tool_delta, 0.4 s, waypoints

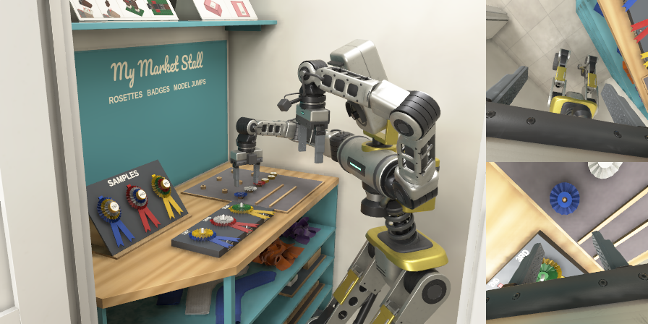R 12 583 1779, -1 100 0, 85 1 53, 72. L 177 342 1289, 0 100 0, -24 0 97, 110. Base. Camera 1533, 0 27 96, 100 0 0

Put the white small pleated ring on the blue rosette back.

R592578523500500500500 L500500500 B500500500
